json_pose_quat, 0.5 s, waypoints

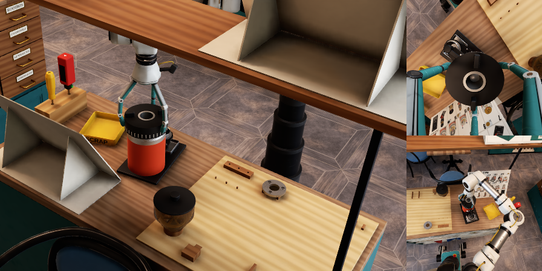R 541 -256 1029, 0 0 -100, 93 36 0, 126, tips 0 -68 199, 60 36 199, -60 36 199. Base. Camera 1653 625 1991, -70 -42 -58, -55 83 6
{"arm": {"position": [0.541, -0.256, 1.029], "rotation": [0.001, -0.564, -0.826, 0.000], "gripper": 0.126, "thumb": [0.000, -0.068, 0.199], "index": [0.060, 0.036, 0.199], "middle": [-0.060, 0.036, 0.199]}, "base": [0.000, 0.000, 0.000]}

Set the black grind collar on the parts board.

{"arm": {"position": [0.543, -0.206, 1.084], "rotation": [0.001, -0.564, -0.826, -0.001], "gripper": 0.111, "thumb": [0.000, -0.028, 0.197], "index": [0.009, 0.004, 0.192], "middle": [-0.007, 0.006, 0.193]}}
